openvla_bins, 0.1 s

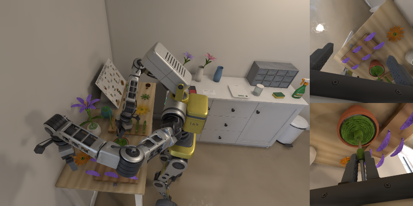R -220 201 1059, -35 85 40, 64 53 -56, 15. L -358 233 744, -4 75 66, -45 -61 66, 110. Base. Camera 1031, 4 -75 -66

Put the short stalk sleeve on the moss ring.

128 135 134 128 128 128 30 128 128 128 128 128 128 255 128 128 128
